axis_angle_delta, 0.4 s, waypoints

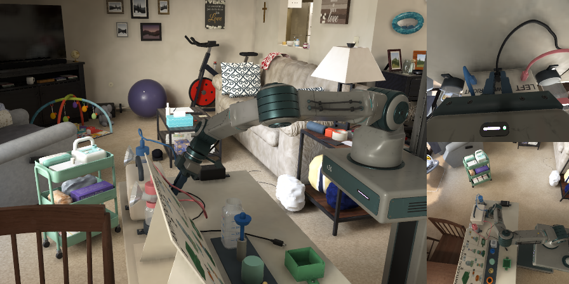R 655 -176 48, 50 4 -86, -8 100 0, 12. Base. Camera 753 1007 599, -18 -93 -31, -98 18 1

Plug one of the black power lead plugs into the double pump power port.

position: 2.0 0.1 0.0; rotation: -0.13 -0.27 -0.96 0.1; gripper: 0.0
base: 0.0 0.0 0.0
